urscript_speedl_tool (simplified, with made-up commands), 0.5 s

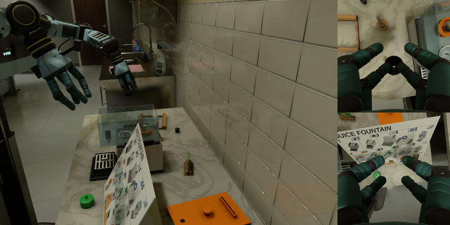R -235 214 630, 46 89 3, 6 0 -100, 25, tips 19 -21 131, 19 20 131, -19 21 131, -19 -21 131. L -185 354 1184, 37 93 0, -1 0 -100, 30, tips 19 23 131, 19 -23 131, -19 -12 133, -19 14 133. Base. Camera 1423, 0 38 93, 100 1 0

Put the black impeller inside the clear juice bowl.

right: speedl(in_tool([0.000, 0.001, 0.000, 0.00, 0.00, 0.00]), a=5)
right: rq_move(197)
right: set_thumb([0.000, 0.000, 0.000])
right: set_index([0.000, 0.000, 0.000])
right: set_middle([0.000, 0.000, 0.000])
right: set_ring([0.000, 0.000, 0.000])
left: speedl(in_tool([0.009, 0.219, 0.013, -0.13, -0.01, 0.29]), a=5)
left: rq_move(186)
left: set_thumb([0.000, 0.000, 0.000])
left: set_index([0.000, 0.000, 0.000])
left: set_middle([0.000, 0.000, 0.000])
left: set_ring([0.000, 0.000, 0.000])
set_base([0.000, 0.000, 0.000])
